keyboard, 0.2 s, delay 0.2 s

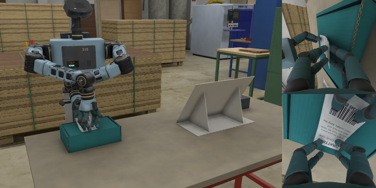R -233 492 1141, 7 99 -8, 60 2 80, 30, tips 19 -23 131, 19 22 131, -19 23 131, -19 -23 131. L -286 483 1222, 39 57 -72, -27 82 50, 0, tips 19 5 131, 19 -11 130, -19 -9 131, -19 6 131. Base. Camera 1388, 0 28 96, 100 0 0

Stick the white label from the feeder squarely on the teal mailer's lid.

L> z25 thumb -1 4 -1 index 0 2 0 middle 0 2 0 ring 0 4 0
